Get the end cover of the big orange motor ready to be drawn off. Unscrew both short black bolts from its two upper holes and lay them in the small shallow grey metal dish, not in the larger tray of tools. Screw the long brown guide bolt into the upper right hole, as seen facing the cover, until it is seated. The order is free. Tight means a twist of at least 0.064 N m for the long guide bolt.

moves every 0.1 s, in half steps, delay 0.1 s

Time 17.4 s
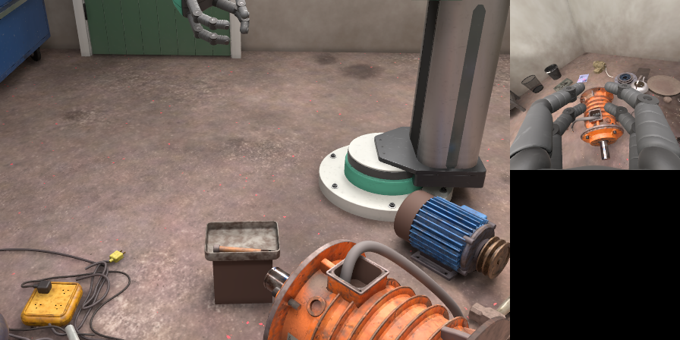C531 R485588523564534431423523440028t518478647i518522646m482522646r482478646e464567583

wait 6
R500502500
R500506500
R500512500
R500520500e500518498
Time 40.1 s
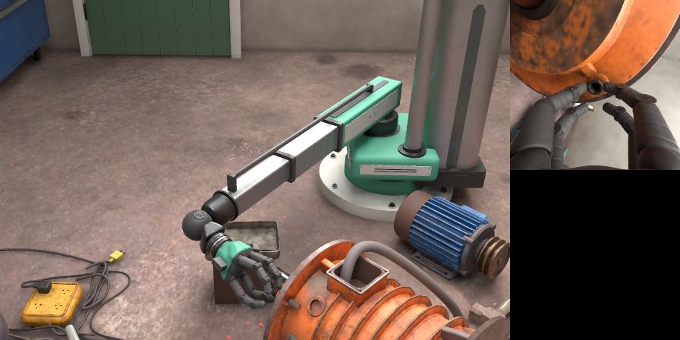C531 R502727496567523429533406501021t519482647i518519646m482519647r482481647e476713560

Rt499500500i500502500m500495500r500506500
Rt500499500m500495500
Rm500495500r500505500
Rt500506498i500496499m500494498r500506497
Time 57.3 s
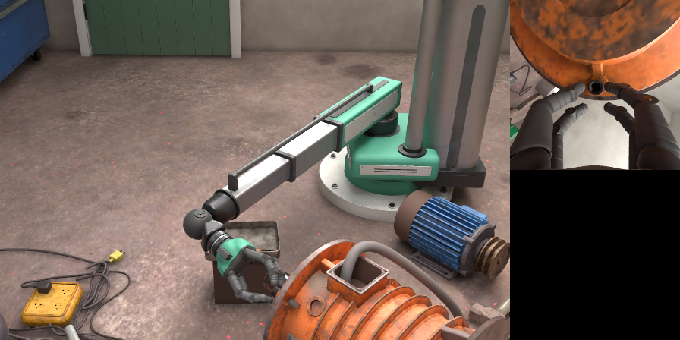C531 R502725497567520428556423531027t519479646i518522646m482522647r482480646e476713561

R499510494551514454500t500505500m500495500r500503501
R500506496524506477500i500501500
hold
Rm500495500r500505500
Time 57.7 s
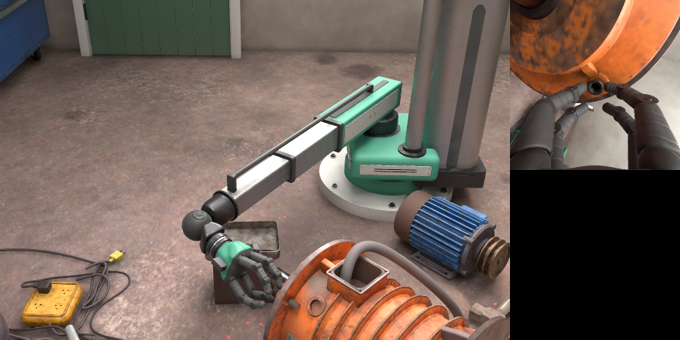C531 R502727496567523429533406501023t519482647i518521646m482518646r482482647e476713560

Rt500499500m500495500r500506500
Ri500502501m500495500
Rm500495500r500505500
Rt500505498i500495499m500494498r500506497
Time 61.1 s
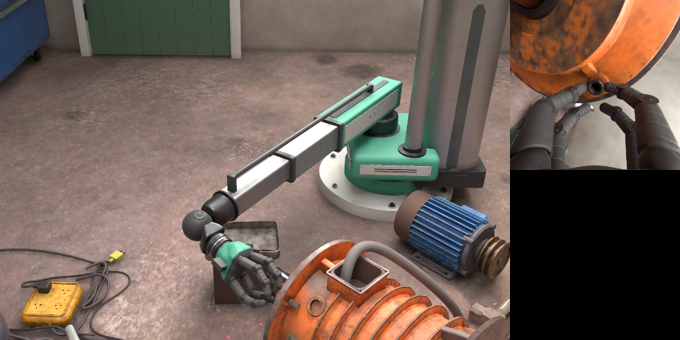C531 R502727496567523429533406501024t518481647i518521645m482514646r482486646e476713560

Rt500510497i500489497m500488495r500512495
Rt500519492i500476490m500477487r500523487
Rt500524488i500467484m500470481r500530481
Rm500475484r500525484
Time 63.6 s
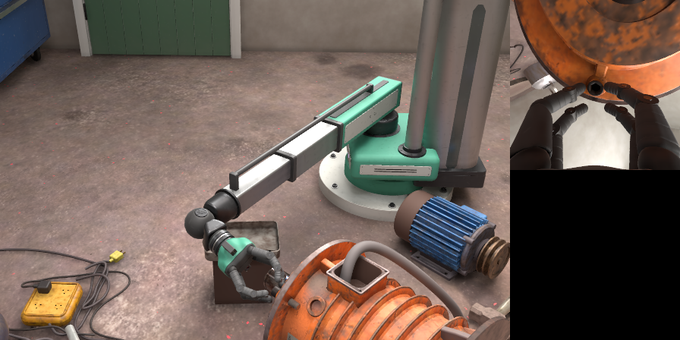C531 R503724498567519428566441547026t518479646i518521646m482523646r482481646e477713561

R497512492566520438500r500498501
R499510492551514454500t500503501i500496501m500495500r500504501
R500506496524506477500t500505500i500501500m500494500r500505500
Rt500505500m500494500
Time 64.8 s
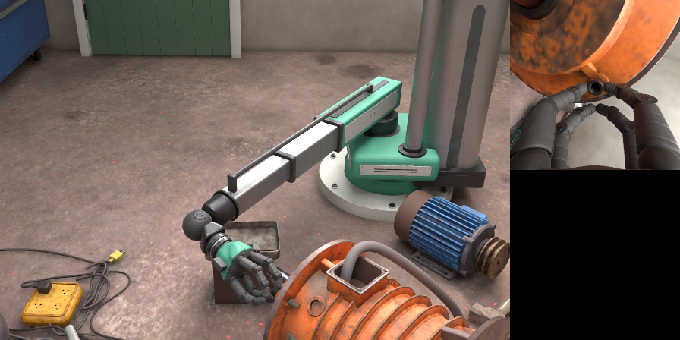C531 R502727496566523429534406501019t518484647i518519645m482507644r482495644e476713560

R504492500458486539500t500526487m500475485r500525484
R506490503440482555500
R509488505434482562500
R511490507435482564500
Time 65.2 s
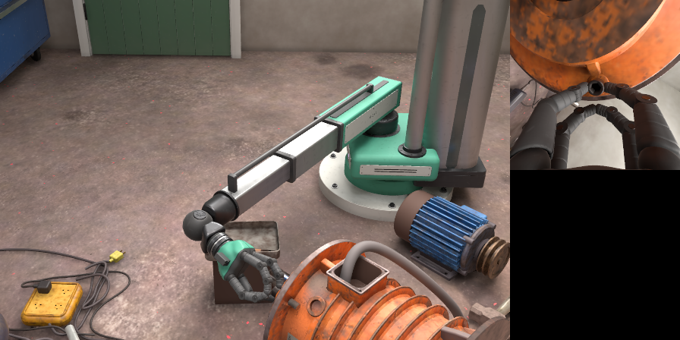C531 R502725496567520428554421528017t519486646i518519645m482506643r482496643e476713560

R511492509437482563500
R509496509451486548500t499512494i500482493m500487493r500514493
R507498505476494523500t500499500i500499500m500499500r500501500
R504500504493498507500t500498500i500501500m500501500r500499500
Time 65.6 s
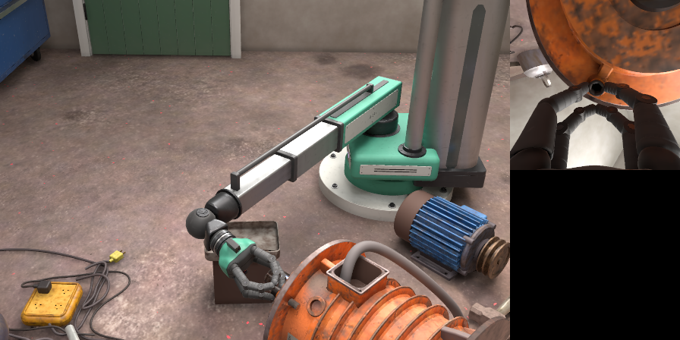C531 R504724497567518428573470561017t519487646i518519646m482506643r482496643e478713562

Rt500497500i500502500m500502500r500497500
Rt500497500i500504500m500503500r500497500
Rt500495500i500506500m500509501r500490501
Rt500495500m500511502r500488502
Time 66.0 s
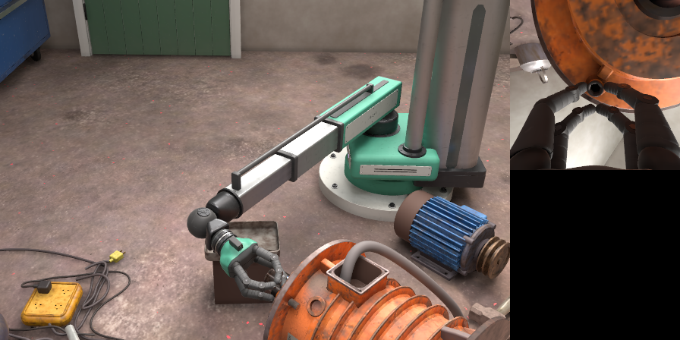C531 R505724498567518428574475563024t519482646i518522646m482508644r482493644e479713562

Rt499497500i500502500m500513503r500489502
Ri500498501m500514504r500492502
Ri500496500m500514503
R498502498515504486500m500514504
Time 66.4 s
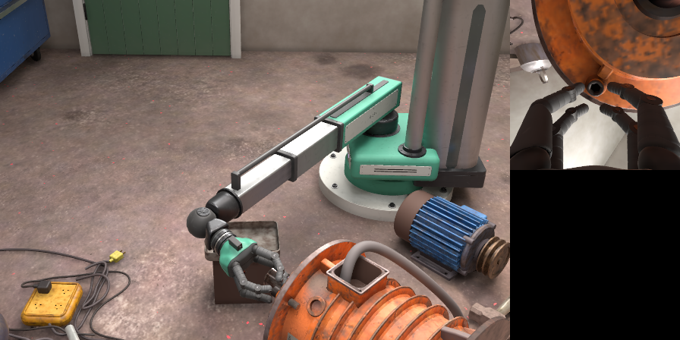C531 R504724498567518428574474562032t518478646i518526646m482515644r482481646e478713562

R494506497540510459500i500498500m500514503
R491508493560516443500m500512503r500499500
R491508491566518438500m500508502
R493508493566518438500m500497500
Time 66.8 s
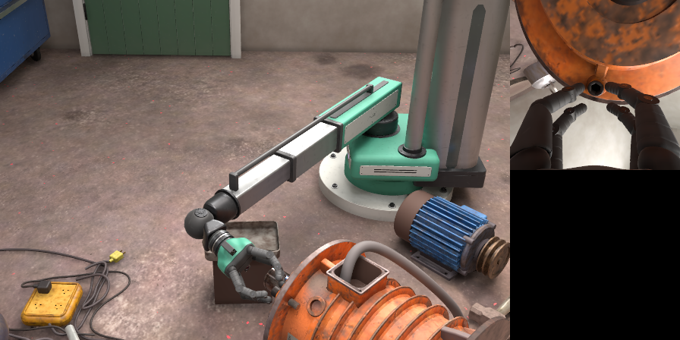C531 R503725498567519428567442547029t518478646i518523646m482528647r482479646e477713562

R495514492566518438500m500493499
R499512492551516452500m500492499
R500506496524508477500m500495499
R502500498506502495500
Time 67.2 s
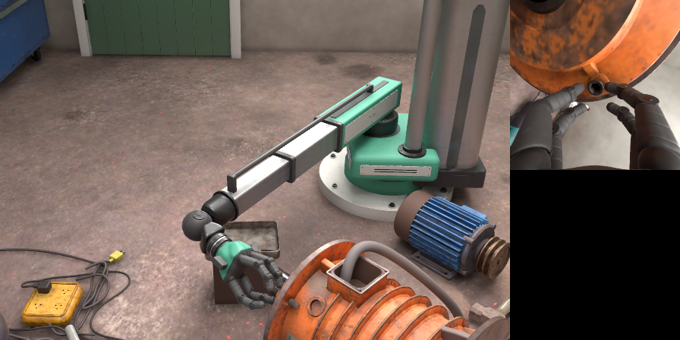C531 R502727496567522429536407504028t518478646i518522646m482525647r482478646e476713560

Ri500501501
hold
Ri500502501
Ri500502502
Ri500503502
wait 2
Rt500505500i500501501m500495500r500505500
Ri500501500
Rt500505500m500495500
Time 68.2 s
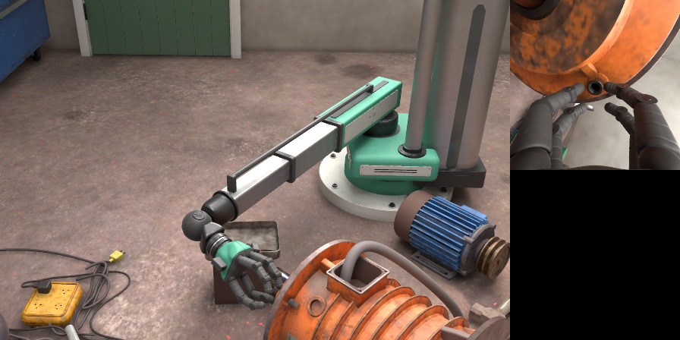C531 R502727496567522429533406501026t518479646i518521646m482522647r482479646e476713560

Rt500505500i500501500m500495500r500505500
Rt501500500m500495500r500505500
Rt500499500m500495500r500505500
Ri500501501m500495500r500505500
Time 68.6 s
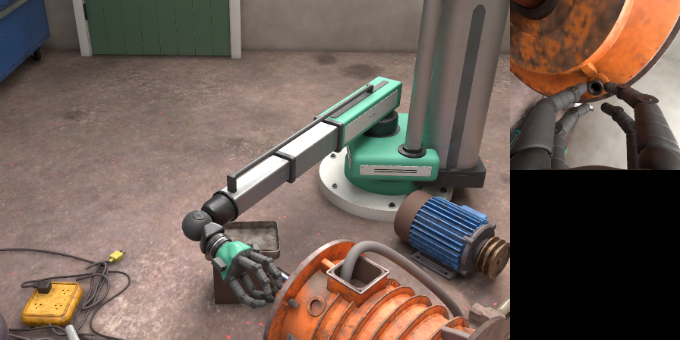C531 R502727496567522429533406501022t518483647i518521646m482516647r482485647e476713560

Rt500506498i500495499m500494498r500506498
Rt500516494i500481493m500482491r500518491
Rt500524489i500470486m500472483r500528483
R502498500486496516500t500525488i500467484m500473483r500526483
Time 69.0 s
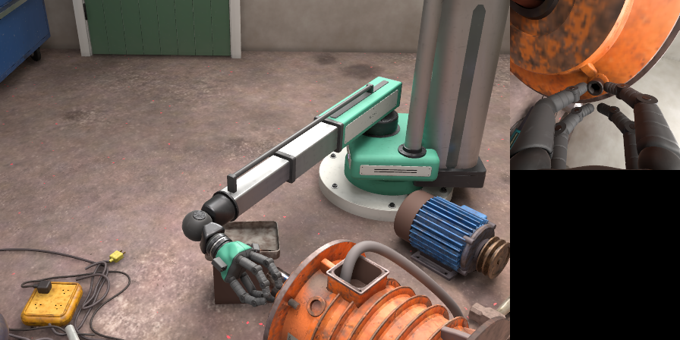C531 R502727496567522429533406502020t519483646i518519646m482508644r482493644e476713560

R504492500458488539500t500525488r500525485
R506490503440482555500r500524485
R509490505434482562500i500468484
R509492507435482564500
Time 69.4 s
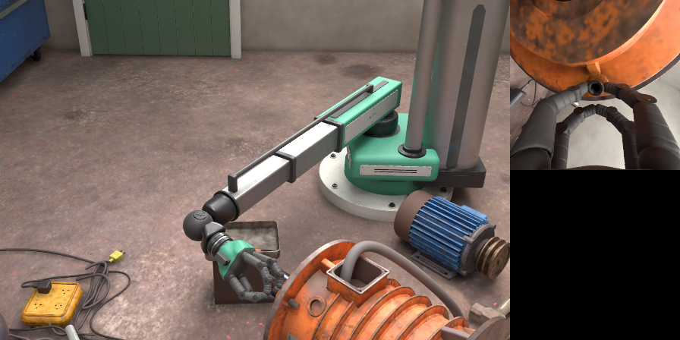C531 R502725496567520429554421529017t519485646i518518645m482505643r482495643e476713560

R511492509435482564500
R509496507451488550500t500512495i500482493m500487493r500513493
R505498506477494525500t500499500i500499500m500499500r500501500
Rt500498500i500501500m500501500r500499500
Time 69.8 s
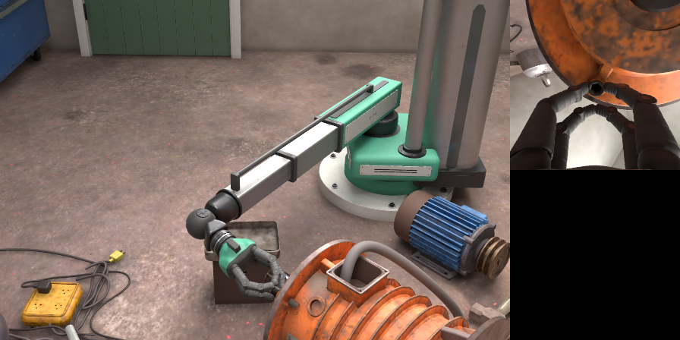C531 R504724497567517428574471561017t519486646i518519646m482505643r482495643e478713562

Rt500497500i500502500m500502500r500498500
Rt500497500i500503500m500503500r500497500
Rt500495500i500505500m500509501r500491501
Rt499495500i500505500m500511502r500488502
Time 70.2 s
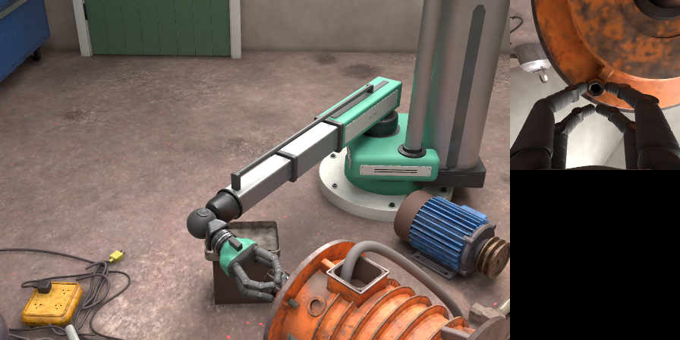C531 R504724498567517428574475563024t519482646i518522646m482509643r482492643e478713562

Rt499497500i500502500m500511502r500489502
Ri500498500m500511503r500492502
Ri500496500m500511503
R500502498515504486500m500511503r500497501
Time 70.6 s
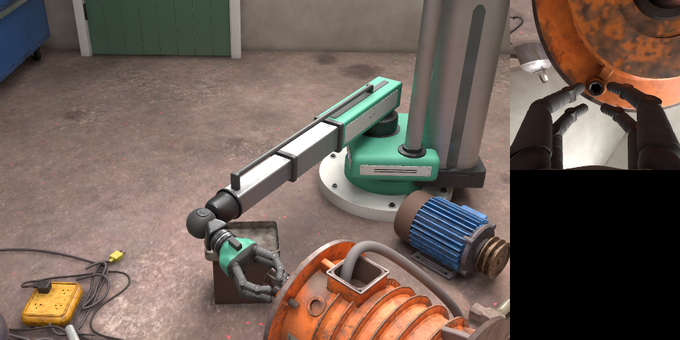C531 R504724498567517428574474563031t518478646i518524646m482517644r482480646e478713562

R494504497542510461500m500511503
R491506493560516443500m500510503
R491508491566518438500m500507502
R493510493566518438500m500498500
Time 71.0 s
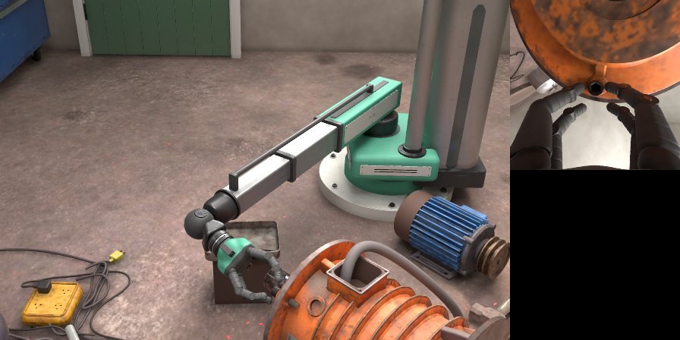C531 R503725497567519428563435542028t518478646i518522646m482527648r482478646e477713561

R495512492566518440500m500495499
R499510494551516454500t500504500i500496500m500492498r500504500
R500504496526508477500i500501500m500493499
Rt500504501m500494500r500504501
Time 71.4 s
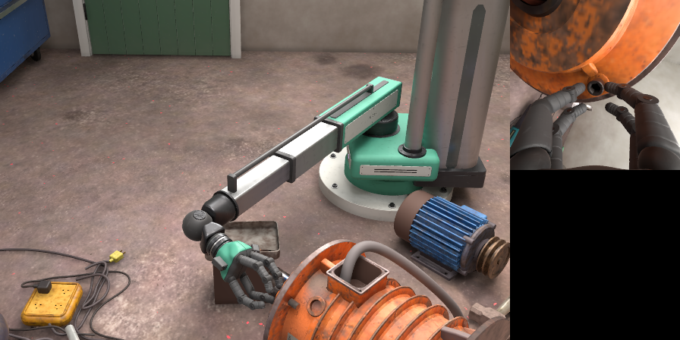C531 R502727496567522429534406502025t518480646i518521646m482523647r482479646e476713560

Rt500504500m500496500r500504500
Rt500505500i500502501m500495500r500505500
Rt500501500m500495500r500506500
Ri500502501m500495500r500505500
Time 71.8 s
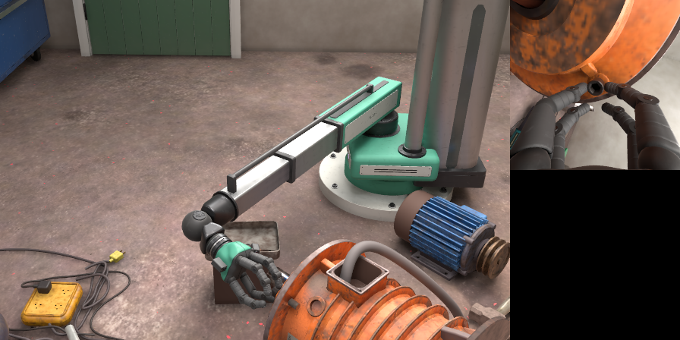C531 R502727496567523429533406501022t518483647i518521645m482517647r482485647e476713559

Rm500495500r500505500
Rt500502500i500501501m500499500r500501500
Rt500512496i500488497m500488495r500513494
Rt500521491i500475490m500476487r500524486
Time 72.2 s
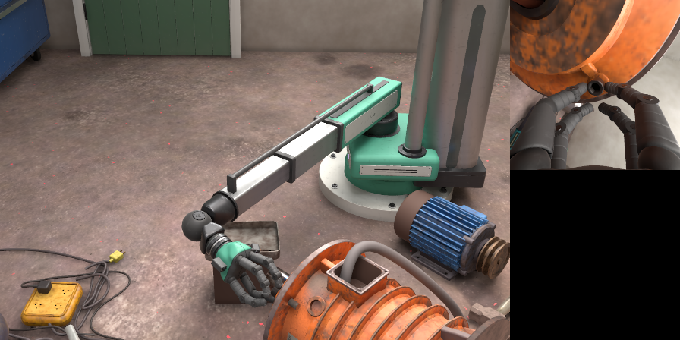C531 R502727496567523429533406501022t518483647i518521646m482513647r482489647e476713560

Rt500526486i500467484m500469481r500531480
R502496500485496514500m500474484r500525484
R504492502458488539500t500526487i500468484m500474484r500526484
R506488503440484557500
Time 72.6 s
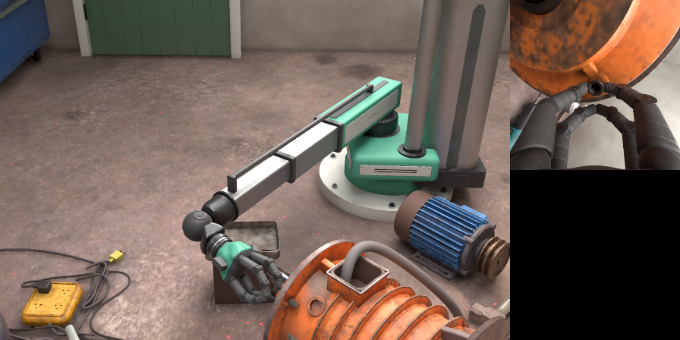C531 R502727496567522429541409511017t519485646i518519645m482506643r482496643e476713559

R509488505434482562500
R511490507435482564500
R511494509437482563500
R509496509451486550500t500513495i500482494m500486493r500514493
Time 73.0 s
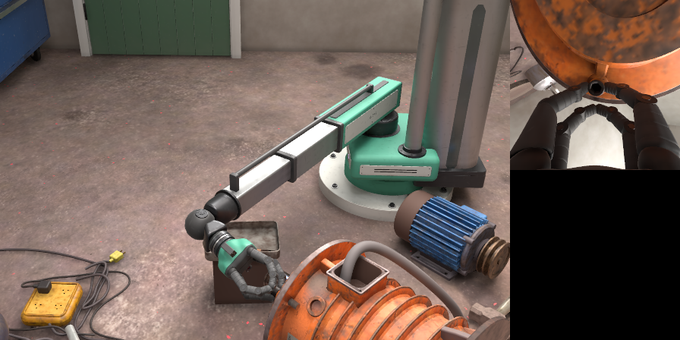C531 R504724497567518428570453553017t519486646i518519645m482506643r482496643e477713561

R507498505477494525500t500499500i500499500m500499500r500501500
R502500504495498507500t500498500i500501500m500501500r500499500
Rt500497500i500502499m500502500r500498500
Rt500497499i500503499m500503499r500497499
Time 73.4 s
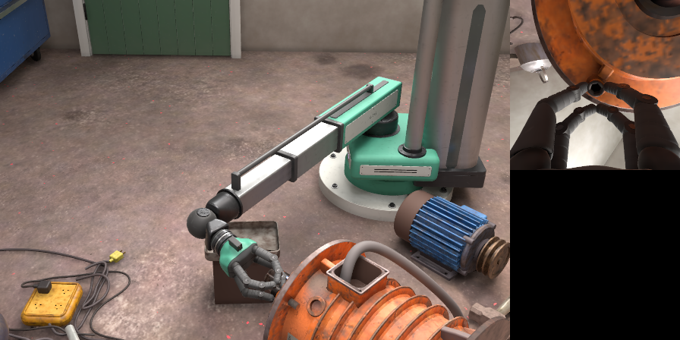C531 R504724498567517428574474562021t519484647i518521646m482508644r482494644e478713562

Rt500495500i500506500m500509501r500489501
R500500500t499495500m500511502r500487502
Ri500503501m500511502r500488502
Ri500498501m500511503r500492502
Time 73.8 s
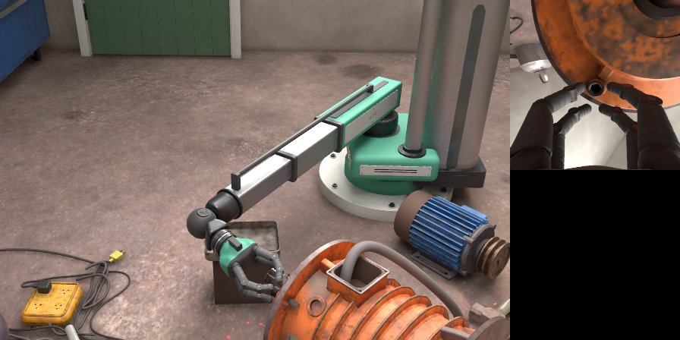C531 R504724498567517428574474562031t519479646i518526646m482514644r482484645e478713562

Ri500496501m500511503
R500500498515504486500m500511503
R494504497540510461500m500511503
R491506493560514443500m500510503r500499500
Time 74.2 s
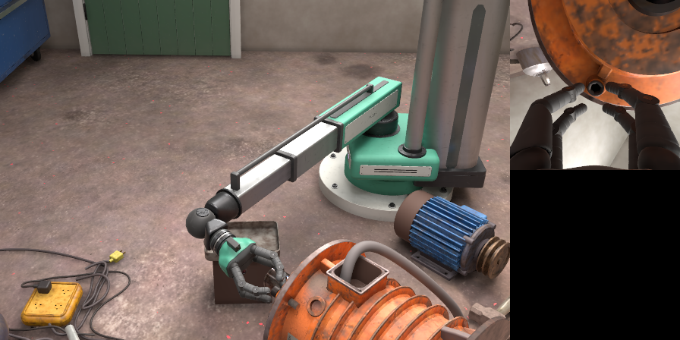C531 R504724498567518428572463558029t518478647i518523647m482521645r482479646e478713562

R491508491566518438500m500507502
R493510493566520438500m500498500
R495512492566520440500m500495499
R499510494551514454500t500505500i500495500m500492499r500504500
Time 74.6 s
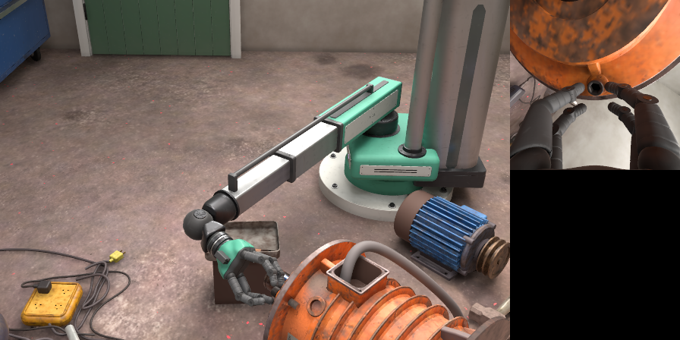C531 R502726497566521428548414519029t518478647i518522647m482527648r482478646e476713561

R500504496526506477500i500499500m500493499
Rt500505500i500501500m500494499r500504500
Rt500505500m500494500r500504500
Rt500499500m500495500r500504500
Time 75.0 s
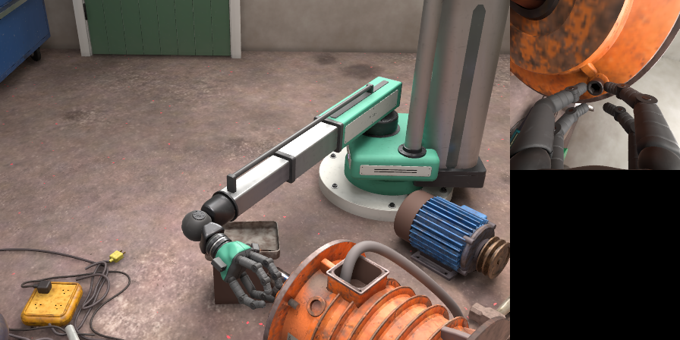C531 R502727496567523429533406501023t518482647i518521646m482519647r482482646e476713560

R502500498t500499500m500495500r500504500
Rm500495500r500504501
Rm500495500r500504500
Rt500501500i500501501m500499500r500501500
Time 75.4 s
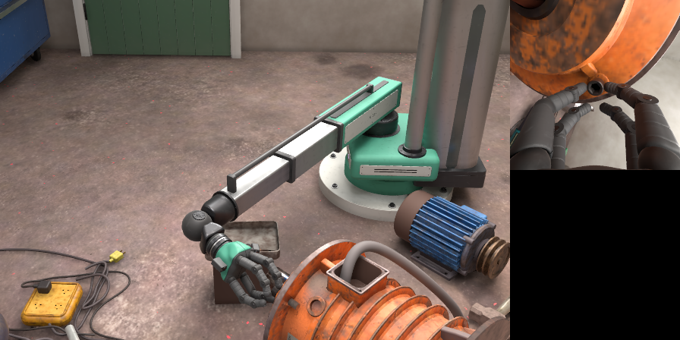C531 R502727496567523429533406501023t518481647i518521646m482514647r482486647e476713560

Rt500510496i500488496m500488494r500512494
Rt500519492i500475490m500476487r500524487
Rt500525488i500467484m500469481r500531481
R502498500486496516500m500475485r500525485
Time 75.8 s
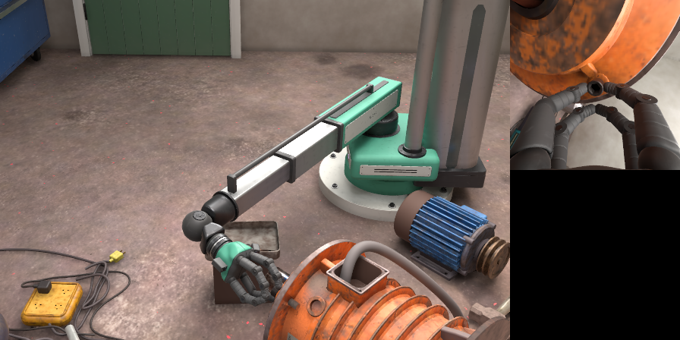C531 R502727496567523429533406501019t518484646i518519645m482505643r482494643e476713559

R504492502458488539500t500524488i500468484m500475485r500525485
R506488503440484555500
R507490505434482562500
R509492507435482564500
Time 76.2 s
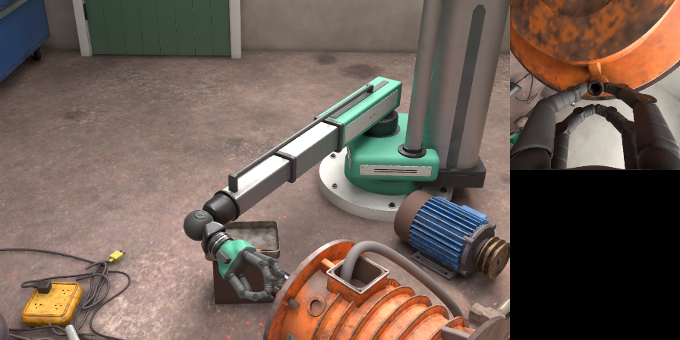C531 R503725496567519428558426534017t519485646i518518645m482505643r482495643e477713560

R511494509435482564500
R509496507449486550500t500511495i500482493m500487493r500513493
R505498506477494525500t500499500i500499500m500499500r500501500
Rt500498500i500501500m500501500r500499500
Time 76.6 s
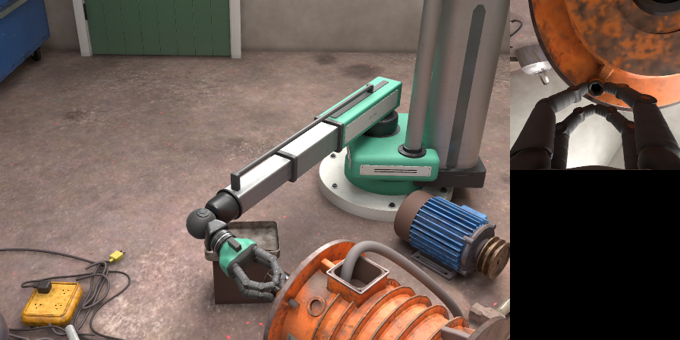C531 R504724498567517428574473562018t519486645i518519646m482505643r482495643e478713562

Rt500497500i500502499m500502500r500498500
Rt500497500i500503499m500503499r500497499
Rt500496500i500505500m500510501r500491501
Rt500496501i500505501m500512502r500489502
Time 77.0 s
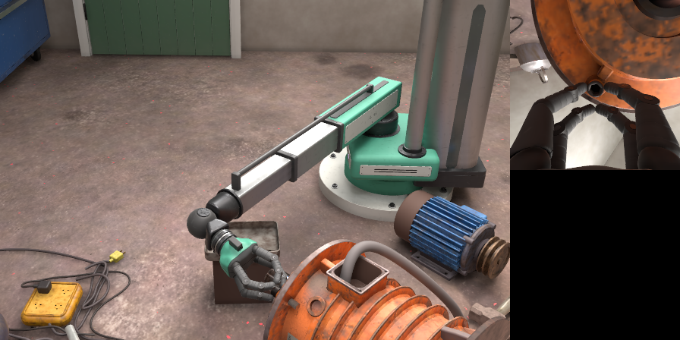C531 R505724498567517428574474562024t519481646i518522645m482508643r482492643e478713562

Ri500502501m500511503r500489503
R498502498515504486500i500498501m500510503r500492502
R492504497542510461500m500510503
R489506493560514443500m500510503
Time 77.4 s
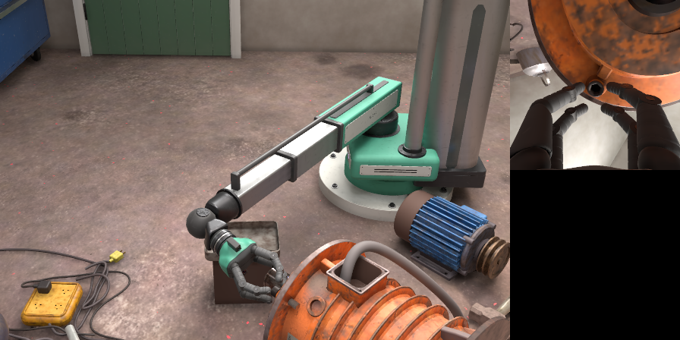C531 R504724498567518428572463558030t519478646i518524646m482518645r482480646e478713562

R491508493566518438500m500508502
R493510493566520438500m500501500
R495510492566520440500m500497499
R497508494551514454500t499505500i500495500m500493499r500504500
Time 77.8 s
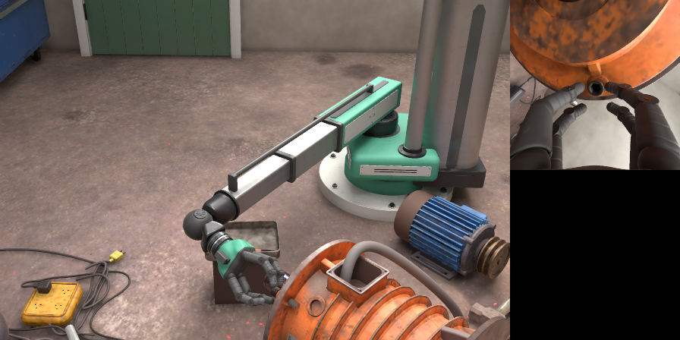C531 R502726496566521428548414519029t519478647i518523646m482526647r482479646e476713561

R500504496524506477500i500501500
Rt500505500i500501500m500495500
R502502498t501500500m500495500r500504500
Rt500499500i500502501m500495500r500504501
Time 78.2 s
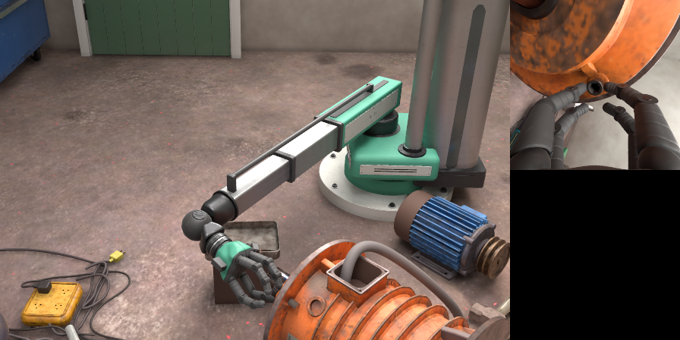C531 R502727496567523429534406501023t518482647i518521646m482519647r482482646e476713559

Rm500495500
Rm500495500r500504500
Rm500495500r500505500
Rt500505498i500495499m500494498r500507497
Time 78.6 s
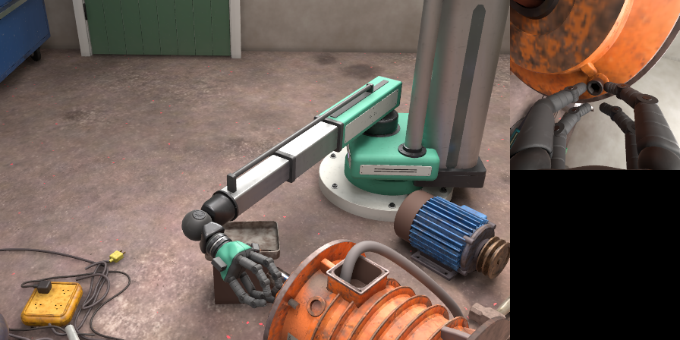C531 R502727496567523429534406501024t518481647i518520646m482514647r482486647e476713559

Rt500515494i500482493m500482491r500519491
Rt500523489i500470486m500472483r500528483
Rt500524489i500468484m500473483r500527483
R502498500485496514500i500468484
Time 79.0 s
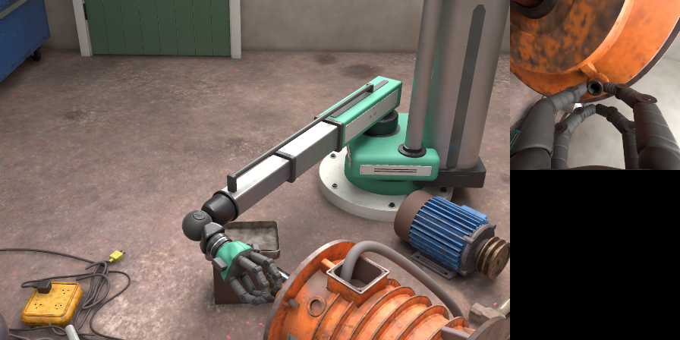C531 R502727496567523429534406501018t518484646i518518645m482506643r482495643e476713559

R504494502458488539500t500524489
R506490503440482555500
R509490505434482560500t500523489
R509492509434482562500
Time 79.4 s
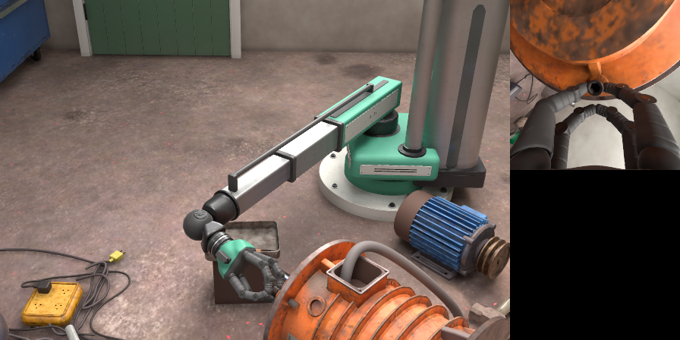C531 R503725496567520429558426534017t519485646i518518645m482505643r482496643e476713560

R511494509435484564500
R509496507449486550500t500511495i500483493m500487493r500513493
R505500506476494523500t500499500i500499500m500499500r500501500
Rt500498500i500501500m500501500r500499500
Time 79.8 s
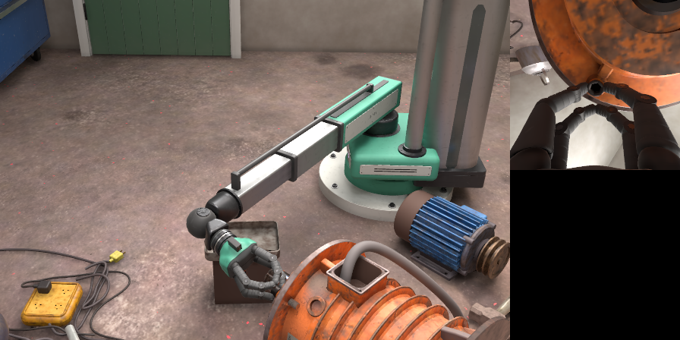C531 R504723498567518428574473562018t519485645i518519645m482506643r482495643e478713562

Rt500497500i500502500m500502500r500498500
R500502500500498500500t500497500i500503500m500503500r500497500
Rt500497500i500503500m500503500r500497500
hold
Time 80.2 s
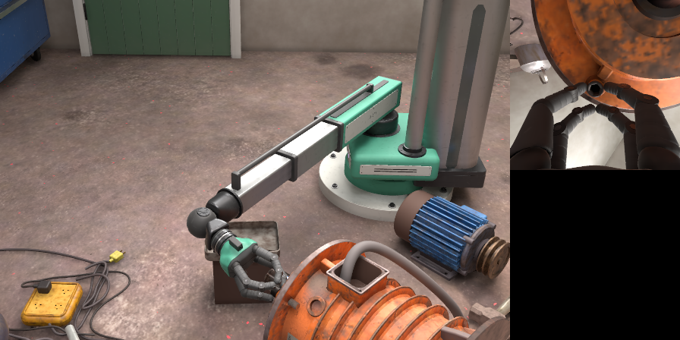C531 R505724498567518428574474563025t519481646i518521646m482509644r482492643e478713562

Rt499500500i500500499m500503500r500497500
Rt500501500i500497499
Ri500496500
R496502498514504484500i500497500
R490504497540512459500
R487506495558516443500
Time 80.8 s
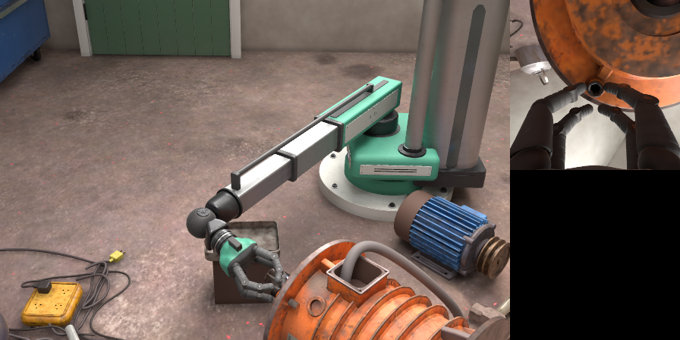C531 R504724498567518428573468560024t519481646i518520645m482512644r482489644e478713562

R489508495564518439500i500498500
R493510493564518439500
R497512492566520438500
R499512492551516452500
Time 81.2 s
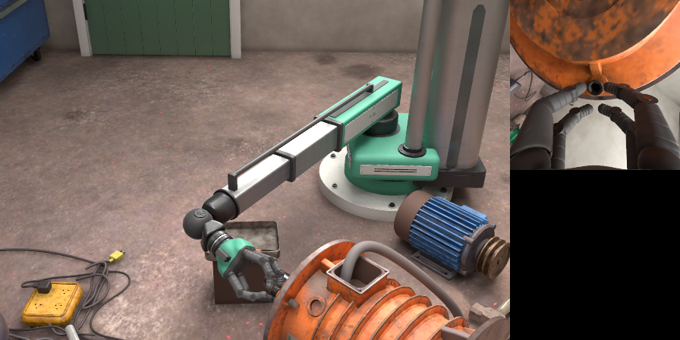C531 R502725497567521428552418525024t519481646i518520646m482512644r482489644e476713561

R500506496524506477500i500497499
hold
Ri500497499
hold
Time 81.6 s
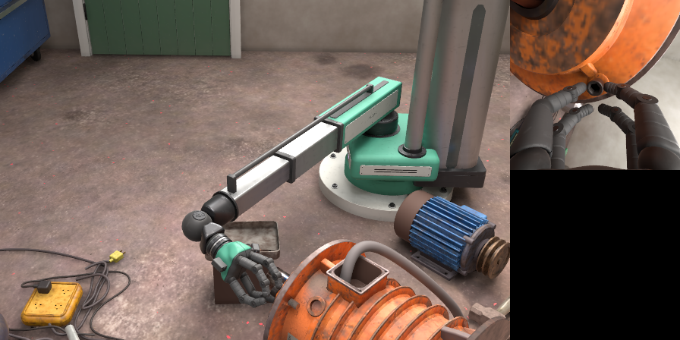C531 R502727496567522429533406501023t519481646i518520645m482512644r482489644e476713559

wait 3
Ri500497499
hold
hold
Rt499503501i500502501m500501503r500499503
Ri500503502
Rt500503501
Rt500499500m500497501r500502501
Rt500509496i500489496m500489495r500511495
Rt500518491i500476490m500476487r500524487
